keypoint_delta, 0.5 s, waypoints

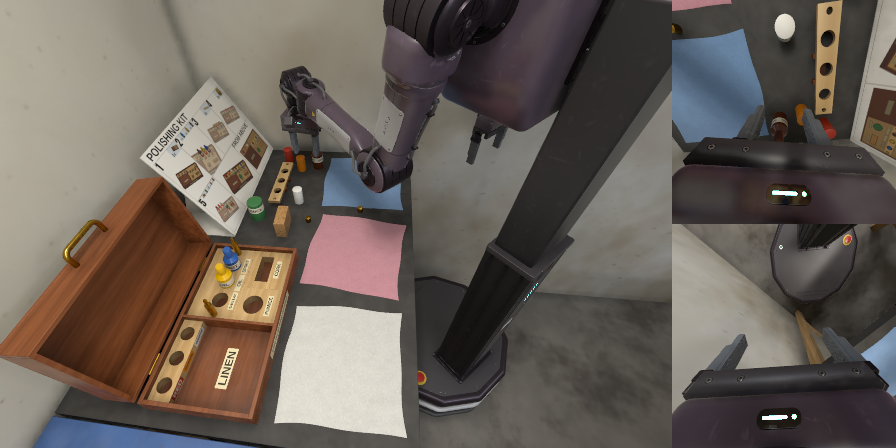R 399 575 787, 0 100 0, -80 0 -60, 110. L -120 577 831, 0 100 -1, -95 0 33, 54. Base. Camera 1508, -4 74 67, 100 5 0

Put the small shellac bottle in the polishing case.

R500500500 L523502559506500501498500503 B500500500
